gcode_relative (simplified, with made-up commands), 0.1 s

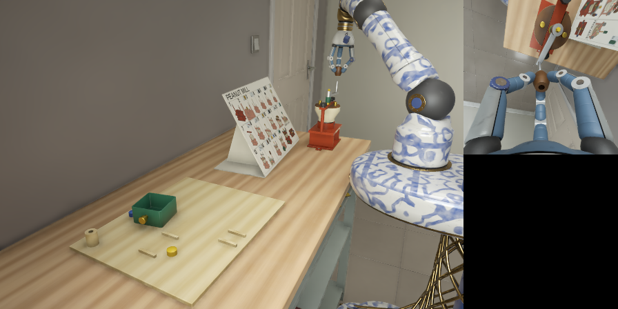R 400 -443 300, 5 7 -100, 98 -18 4, 22, tips 0 -19 146, 18 10 146, -16 9 146. Base. Camera 73 1028 475, 47 -81 -35, -87 -49 -2

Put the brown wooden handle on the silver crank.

G91 G1 X0.0 Y-1.0 Z-3.7 A0.0 B0.0 C0.0 S7.1
